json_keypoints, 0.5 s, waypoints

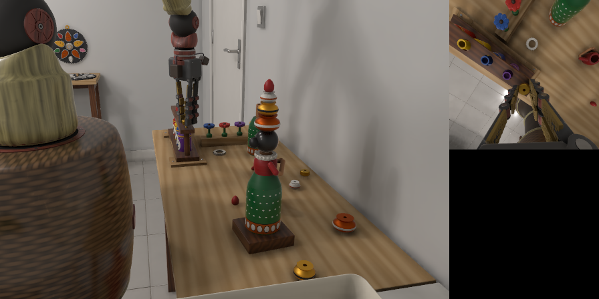R 358 425 145, 0 0 -100, 64 -77 0, 26. Camera 238 -721 450, 19 92 -34, 98 -20 1
{"arm": {"points": [358.4, 425.1, 265.2, 343.6, 443.1, 145.3, 373.0, 407.6, 145.2]}}

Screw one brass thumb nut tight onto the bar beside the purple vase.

{"arm": {"points": [358.9, 424.9, 259.8, 347.1, 439.2, 139.9, 370.4, 411.1, 139.8]}}
